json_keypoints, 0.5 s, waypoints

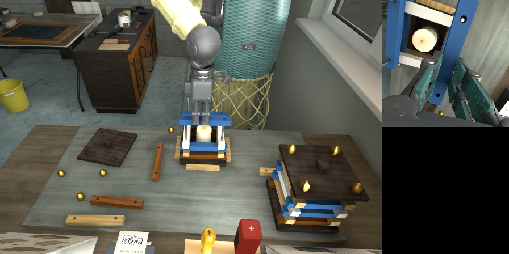R 693 -181 1049, 1 0 -100, 100 7 1, 21. Base. Camera 1261 -151 1514, -74 -8 -67, -11 99 0
{"arm": {"points": [692.6, -181.0, 1169.4, 672.7, -182.2, 1049.3, 713.8, -179.4, 1049.5]}, "base": [0.0, 0.0, 0.000]}

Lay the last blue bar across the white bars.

{"arm": {"points": [694.0, -181.2, 1103.3, 683.5, -181.3, 983.3, 703.7, -180.2, 983.3]}, "base": [0.2, 0.0, 0.000]}
